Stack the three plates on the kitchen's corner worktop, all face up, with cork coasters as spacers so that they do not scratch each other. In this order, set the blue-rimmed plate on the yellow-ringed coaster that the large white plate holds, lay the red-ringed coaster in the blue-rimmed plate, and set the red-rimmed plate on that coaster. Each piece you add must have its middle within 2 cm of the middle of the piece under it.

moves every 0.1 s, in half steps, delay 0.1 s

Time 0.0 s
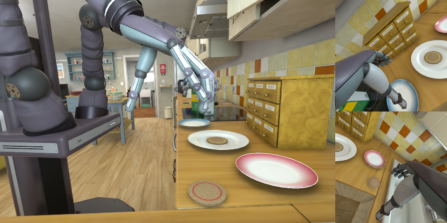C510 R496514327500600500599500484114t515476637i521609641m504609641r487610636l472611618e392420360 L534518448500600500401500516114t515524637i521391641m504391641r487390636l472389618e424436436

R498498502 L498498502
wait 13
Lm500501500
Li498500500m500515500r500510501l500502501
Li496500500m500549484r501545493l499525508
Li495500500m502569454r502569468l501564497
Li496500500m502554447r503563442l505577462
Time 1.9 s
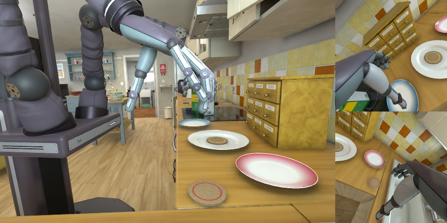C510 R496514327500600500599500484114t515476637i521609641m504609641r487610636l472611618e392420360 L534518448500600500401500516109t515524637i519391641m504411639r488406636l472395621e424436436

Lm502524462r502533444l506550438
Lm501505486r502509471l505515450
Lm501501492r501501492l502498478
Lr500499495l501499495
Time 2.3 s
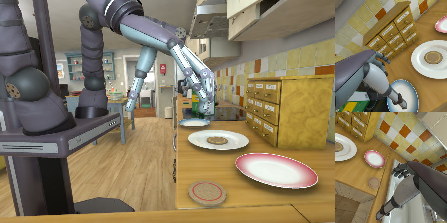C510 R496514327500600500599500484114t515476637i521609641m504609641r487610636l472611618e392420360 L534518448500600500401500516082t515525637i515391641m506465586r491469575l477469566e424436436

Lm500500495r500499495
Ri499500500m500488500r500496500
Ri497500500m500461490r500472498l499484506
Ri495500500m501433462r502433474l500446503
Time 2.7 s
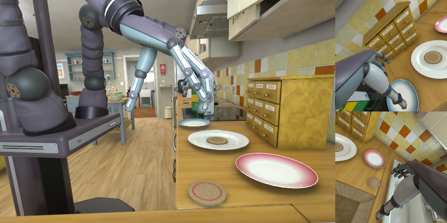C510 R496514327500600500599500484114t515476637i521609641m504602640r487607636l472611618e392420360 L534518448500600500401500516082t515525637i515391641m506465580r491468570l478469563e424436436

Ri495500500m502442444r503430446l504422474
Rm502468453r503455440l506441445
Rr502487460l506475444
Rm501498492r501499485l502500472
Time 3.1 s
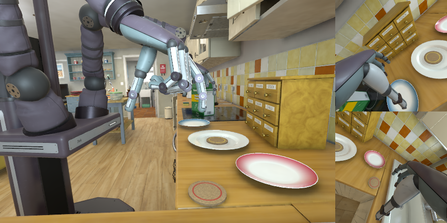C510 R496514327500600500599500484082t515475637i515609641m506536584r491532579l476529582e392420360 L534518448500600500401500516082t515525637i515391641m506465580r491468570l478469563e424436436

Rr500500496l501500492
Rl500501496
Rr500500499
hold
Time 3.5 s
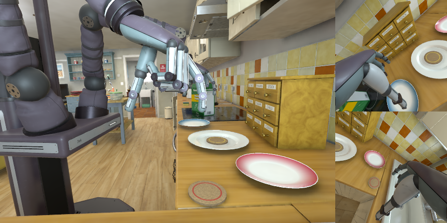C510 R496514327500600500599500484082t515475637i515609641m507535580r491532571l478531564e392420360 L534518448500600500401500516082t515525637i515391641m506465580r491468570l478469563e424436436

hold
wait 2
R502500512t500507502i500492500 L498502506498500500500t500493502i500509500
R507504526502498500500t500511502i500488500 L498504512496500500500t500489502i500512500
R515510550506494500500t500514502i500488500 L499510522492500500500t500486502i500512500
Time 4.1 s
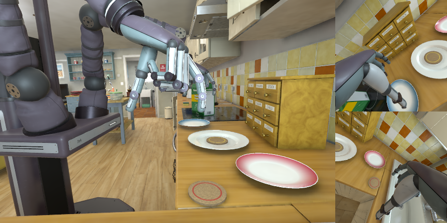C510 R497514327500600500599500484077t515478638i515605641m507535580r491532570l477532563e392420360 L534518448500600500401500516077t515522638i515396641m506465580r491468570l478469563e424436436

R524518571512492500500t500512501i500488500 L499516532490500502500t500488501i500512500
R530524595516490502500i500488500 L499522540486500502500i500512500
R537528611518488502500i500488500 L499526546484500502500i500512500
R541530619518486502500i500489500 L499528550480500502500i500511500
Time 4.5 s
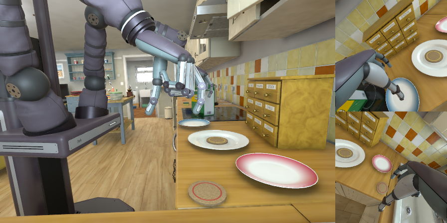C510 R501518340499600507599502489054t515493643i515589641m507535580r491532570l477532563e396420360 L534521453499600494401500516054t515507643i515412641m506465580r491468570l478469563e428433442

R543532623518486500500t500503497i500495500 L499528552480500502500t500497497i500505500
R543532623518486500500t500509499i500496500 L499528552480500502500t500491499i500504500e544482575
R541532623518488502500t500511500 L499528552482502502500t500489500
R541532621520488502500t500505501i500492499m500500499r500500499 L499530552482502502500t500495501i500509499m500500499r500500499l500499499
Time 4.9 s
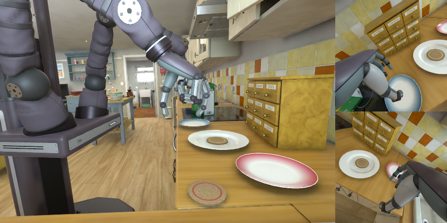C510 R508523361498598517600503498044t515499639i515581641m507535580r491532570l477532563e404422361 L534526461497598482401500516044t515501639i515420641m506465580r491468570l478469563e434428455

R541534621520488502500t500502500i500499500m500501500r500501500 L499530552482500502500t500498500i500501500m500501500r500501500
R543532623520486500500t500501500m500500501r500501500 L499530550480500504500m500500501
R543532623518486500500m500500501r500500501 L499528550480500502500t500491500i500506499m500500499r500500499l500500499
R543532621518486500500t500505500i500493499m500500499r500500499l500500499 L499528550480500502500t500498500i500498500m500499500r500499500l500501500
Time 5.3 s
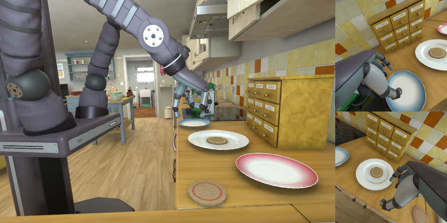C510 R516529383495596528600504506038t515503640i515579641m507535580r491533570l477532563e414425361 L534532469495596472401500517038t515497640i515422641m506465580r491468570l478468562e441427468

R543534621520486500500t500501500i500501500m500500499r500499500l501500500 L499528550482500502500
R541534621520488502500i500502500 L499528550482500502500m500500501r500500501l500500501
R541534621520488502500m500500501l500500501 L499530550482500502500e543526547
R543534621520488502500 L499530550480500502500
